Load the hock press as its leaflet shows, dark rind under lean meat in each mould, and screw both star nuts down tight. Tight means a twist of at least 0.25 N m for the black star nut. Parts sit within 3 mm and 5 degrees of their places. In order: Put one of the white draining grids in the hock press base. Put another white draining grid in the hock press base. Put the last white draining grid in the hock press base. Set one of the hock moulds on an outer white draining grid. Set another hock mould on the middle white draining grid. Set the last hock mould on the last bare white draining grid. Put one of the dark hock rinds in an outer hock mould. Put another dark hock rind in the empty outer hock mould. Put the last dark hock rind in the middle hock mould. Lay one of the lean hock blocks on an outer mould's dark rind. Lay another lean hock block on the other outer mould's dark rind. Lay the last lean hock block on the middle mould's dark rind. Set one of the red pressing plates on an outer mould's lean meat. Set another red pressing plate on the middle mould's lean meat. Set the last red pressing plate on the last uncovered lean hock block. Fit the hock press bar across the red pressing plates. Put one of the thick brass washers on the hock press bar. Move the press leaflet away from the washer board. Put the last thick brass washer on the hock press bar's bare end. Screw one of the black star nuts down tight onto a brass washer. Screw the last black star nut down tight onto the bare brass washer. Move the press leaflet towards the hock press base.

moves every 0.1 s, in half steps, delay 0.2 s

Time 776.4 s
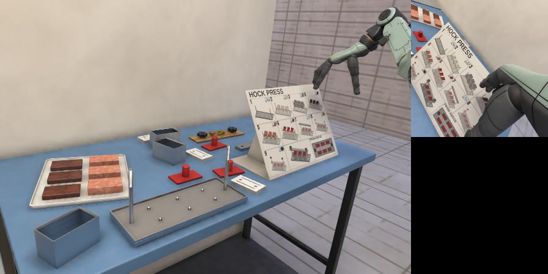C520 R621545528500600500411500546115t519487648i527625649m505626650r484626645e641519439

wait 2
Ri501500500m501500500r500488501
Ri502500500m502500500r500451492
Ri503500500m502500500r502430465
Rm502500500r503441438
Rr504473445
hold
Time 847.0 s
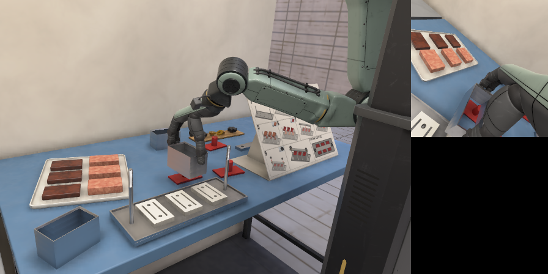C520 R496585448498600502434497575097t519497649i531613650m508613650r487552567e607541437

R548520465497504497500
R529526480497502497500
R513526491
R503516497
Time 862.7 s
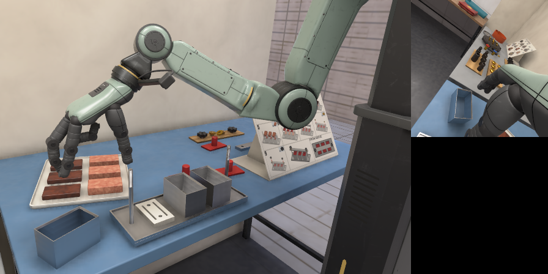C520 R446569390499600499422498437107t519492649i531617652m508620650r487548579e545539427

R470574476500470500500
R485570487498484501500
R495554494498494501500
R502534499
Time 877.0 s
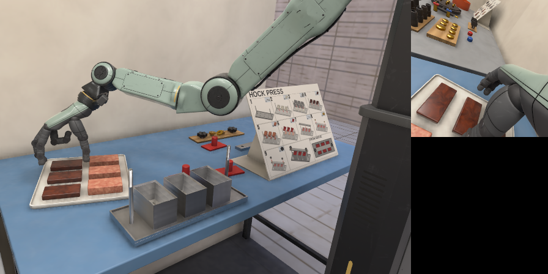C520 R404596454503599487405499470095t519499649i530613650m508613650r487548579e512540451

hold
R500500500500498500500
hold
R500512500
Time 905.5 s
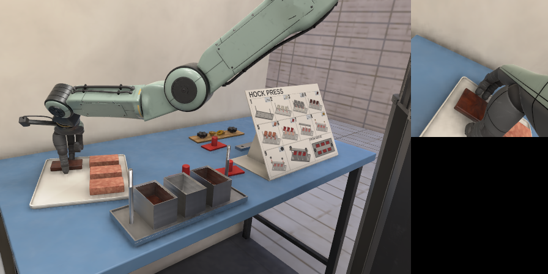C520 R397609473499600502469498595063t519515648i531597650m508597650r487548580e494534426

Rt500505500i500495500m500495500
Rt500504500i500495500m500495500
Rt500504500i500495500m500495500
Rt500504500i500495500m500495500
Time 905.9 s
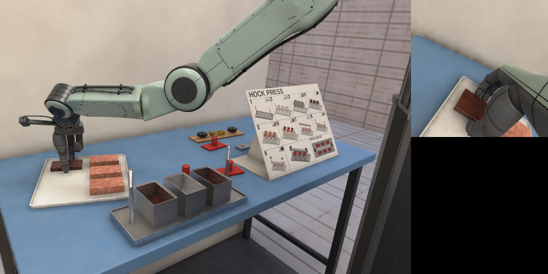C520 R397609473499600501469498595052t519520649i531590650m508590650r487548580e494534426

Rt500501500i500499500m500499500
Rt501507499i500497499m500498499r500500498
Rt501514498i499495499m500495498r500500496
Rt501517498i499493499m499493498
Rt501515498r500500496
R500500500t501516497i500492498m500492498r500500497
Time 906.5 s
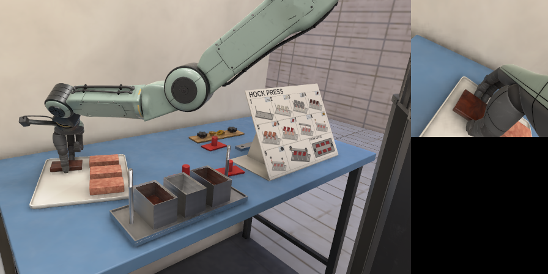C520 R397609473499600501469498595048t520521648i531588650m508588650r487548577e494534426

R500498500m500492498r500500497
R500490500r500501497
R500476500
R506464498t501516498i499492499r500501497
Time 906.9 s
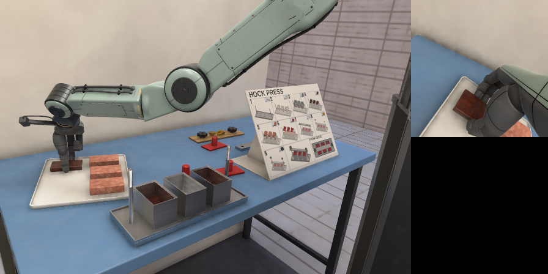C520 R397609473499600502469498595047t520521648i531587649m508588650r487548573e494535425

R519454492
R532450487r500501497
R544448483
R551452481
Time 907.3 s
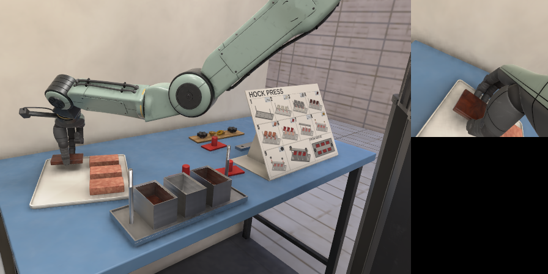C520 R400600472498600502469498595047t520521649i531587650m508587650r487550570e500540424

R544458483r500502499
R532470487
R517486493
hold
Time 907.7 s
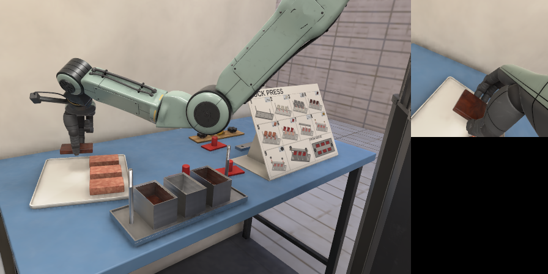C520 R410590468498600502469497595047t520521649i531587650m508587650r487551568e508547421

R500500500
hold
B499500499
B493500497
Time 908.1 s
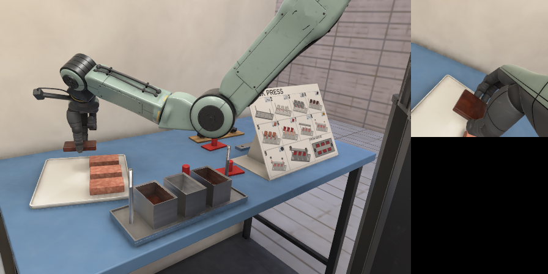C520 R411589468499600502469498595047t520521649i531587650m508587650r487552567e508547421

B482500493
B471500488
B462501483
B454501480
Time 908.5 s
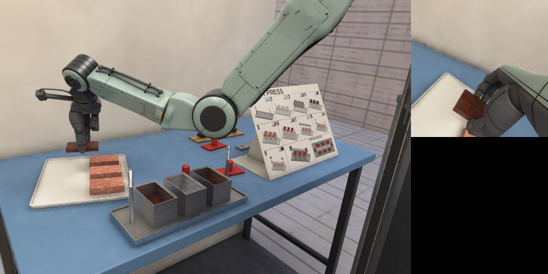C520 R416590468499600502470498595047t520521649i531587650m508587650r487552567e515547420

B448501480
B445501479
B444501478
B445501479
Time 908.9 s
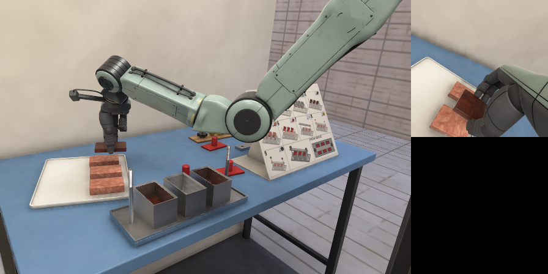C520 R441589469499600502476498597047t520521649i531587650m508587650r487552567e537547415

B448501480
B453501482
B461501486
B470501490
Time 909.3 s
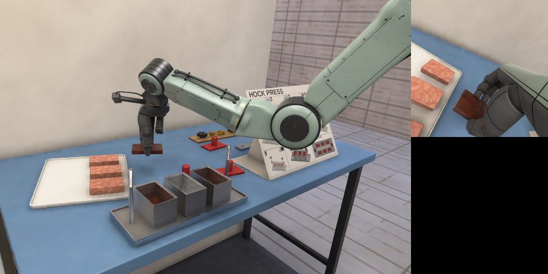C520 R468589469499600502482498598047t520521649i531587650m508587650r487552567e559547409

B481500494
B492500498
hold
hold
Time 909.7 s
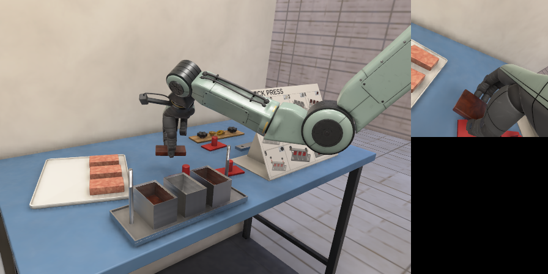C520 R480588468499600502485498599047t520521649i531587650m508587650r487552567e568547406

hold
hold
R504490493500492500500
R504486487500482500500
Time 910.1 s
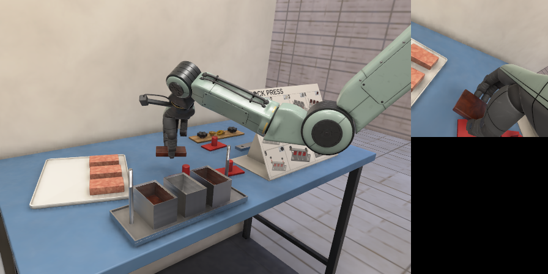C520 R480589468499600502485498599047t520521649i531587650m508587650r487552567e568547406

R506488480500472500500
R509488475500464500500
R510490468500456500500
R512492463500450500500
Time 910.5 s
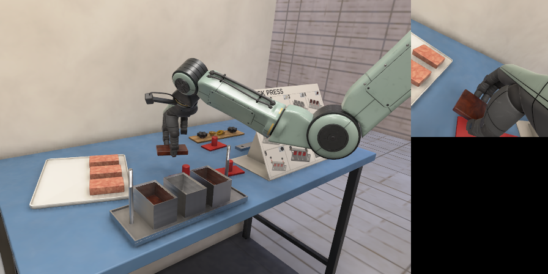C520 R481587465499600502469498595047t520521649i531587650m508587650r487552567e574551404

R512494460499444501500
R513494459499442501500
R514494458499442501500
R514496458497442500500
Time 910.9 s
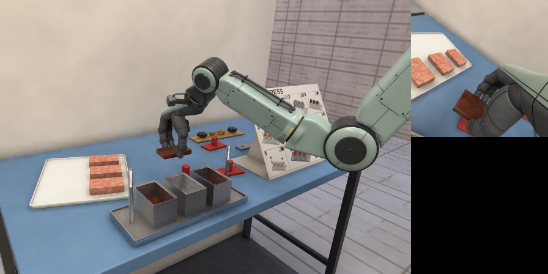C520 R483585456498600502434498575047t520521649i531587650m508587650r487552567e583556402

R513498459499442499500
R510498459500442500500
R513498459497442500500
R513498459497442500500
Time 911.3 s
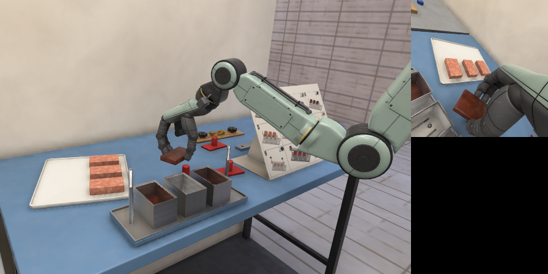C520 R486584447498600501408498539047t520521649i531587650m508587650r487552567e589558402

R513498459497442500500
R512500458497442500500t500516497
R512502458499442499500
R512502460499444499500
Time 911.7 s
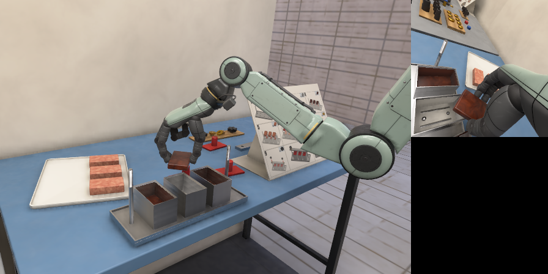C520 R489583437497600500400497495047t520521649i531587650m508587650r487552567e589558404

R510502465499448499500
R510504468497454497500
R509508472497462497500
R507510479499470499500
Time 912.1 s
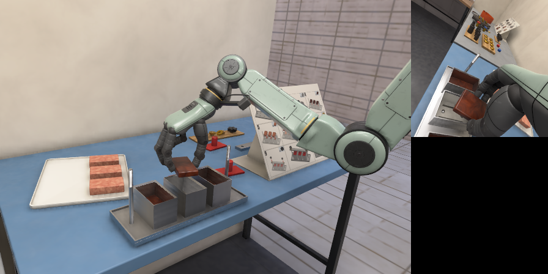C520 R491584429498600500411498455047t519521649i531587650m508588650r487552567e586557406

R504516487499480499500
R501522493499490499500
R500514497
R501504499
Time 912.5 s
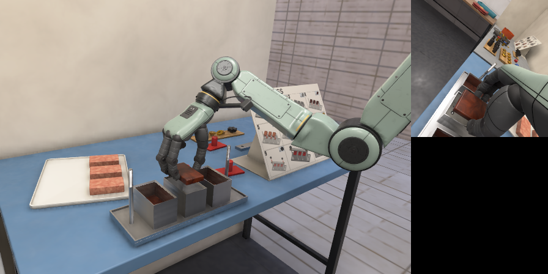C520 R493587425499600499421498438047t519521649i531587650m508588650r487552567e585556407

hold
hold
R499504501
R497508503
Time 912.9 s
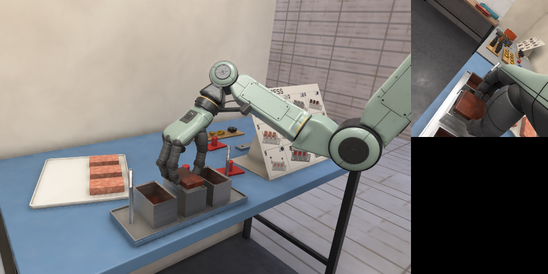C520 R493588424499600498422498438047t519521649i531587650m508588650r487552567e585556406

R499510501
R501508501
hold
R500500500
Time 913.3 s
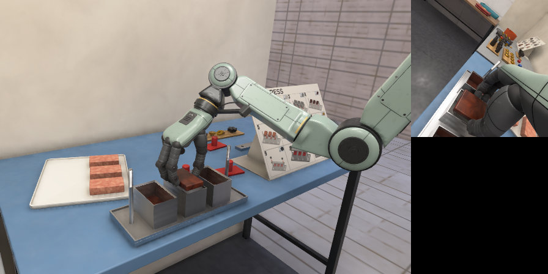C520 R492590425499600498422498438047t519521649i531587650m508588650r487552567e585556406

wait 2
R500500500t501512498i499494499m500495499
Rt500504500i500498500m500498500
Rt500499500i500501500m500501500
hold
Ri500501500m500501500
Rt500499500i500501500m500501500
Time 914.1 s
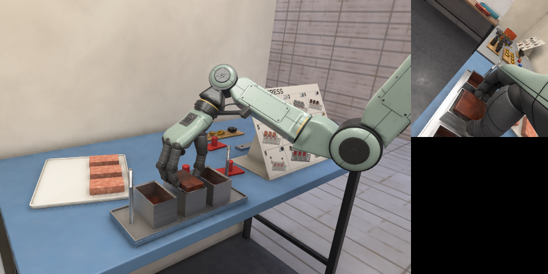C520 R493591425499600498422498438050t519519649i531589650m508589650r487552567e585556406

Rt500497500i500503500m500503500
R500500500i500505500m500505500r500498505
Rt501499500i500505500m500505500r500496508
Rr500497508
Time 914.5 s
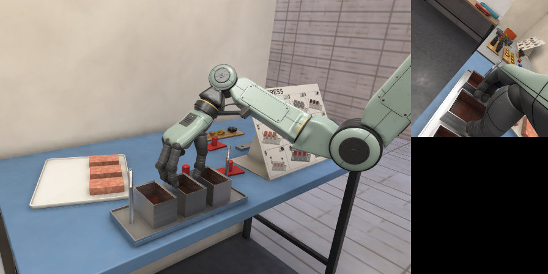C520 R493591425499600498422498438055t519517649i531592650m508592650r487552568e585556406

R500496500r500499506
R500482500r500500504
R500468500r500500503
R500458500
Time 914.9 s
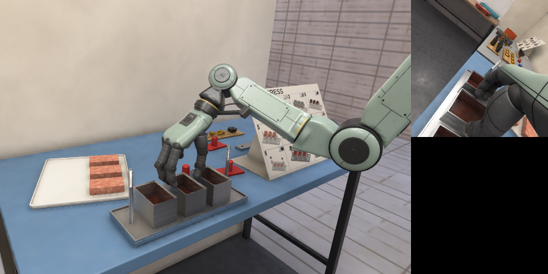C520 R493589425499600498422498438058t520517649i531594650m508595650r487549578e585556407

R500456500r500500501
R500470500499500499500
hold
hold
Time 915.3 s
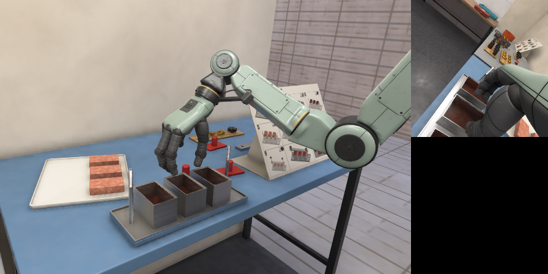C520 R493581425499600498422498438058t520517649i531595650m508595650r487549579e583555408

hold
B501500499
B505500496
B515500491
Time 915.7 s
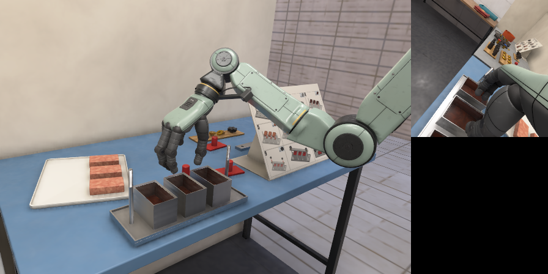C520 R492581425499600498422498438058t520517649i531595650m508595650r487549579e582555408

B526500484
B535499479
B543499473
R500502503 B550499471
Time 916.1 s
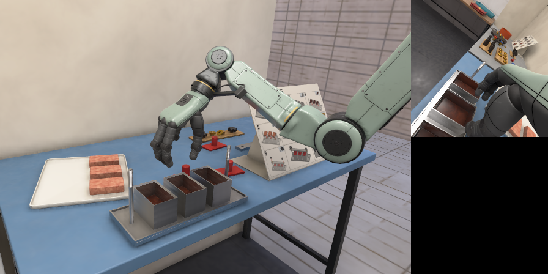C520 R486581437499600498419498442058t520517649i531595650m508595650r487549579e575555416

B555498468
B557498465
B557498466
B556498467
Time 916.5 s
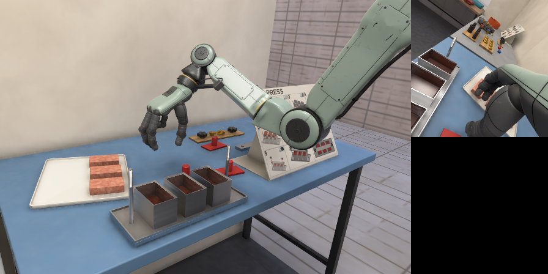C520 R474581465499600498413498450058t520517649i531595650m508595650r487549579e560555436

B552498469
B546499473
B538499478
B529499482
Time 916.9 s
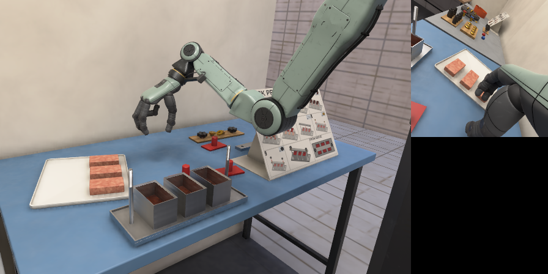C520 R464581494499600498409498459058t520517649i531595650m508595650r487549579e547555456

B519500488
R502496497 B509500496
hold
hold
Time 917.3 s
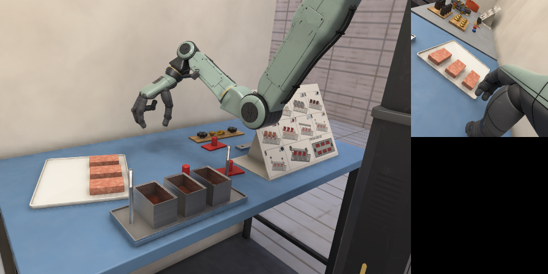C520 R460581505499600498408498462058t520517649i531595650m508595650r487549579e542555464

hold
hold
hold
hold
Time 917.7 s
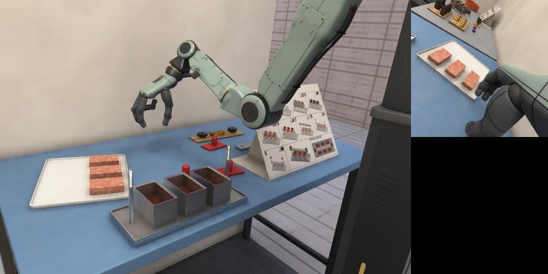C520 R461581505499600498408498462058t520517649i531595650m508595650r487549579e543555464

hold
R489504491t500497500i500503500m500503500
R472512484500502500500t500494500i500506500m500506500
R458518477t500491500i500509500m500509500
